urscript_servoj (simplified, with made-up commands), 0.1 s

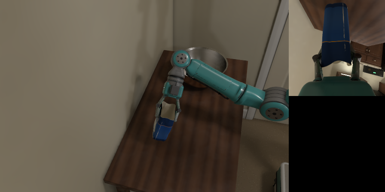R joints 6 40 72 50 -106 83, 1013 96 902, 7 73 -68, -94 -19 -29, 60. Camera 822 757 1709, 27 -66 -70, -95 -31 -7
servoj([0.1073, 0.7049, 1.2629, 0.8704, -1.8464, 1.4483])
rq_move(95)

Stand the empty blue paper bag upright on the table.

servoj([0.0327, 0.6900, 1.2890, 0.8605, -1.8693, 1.6252])
rq_move(121)
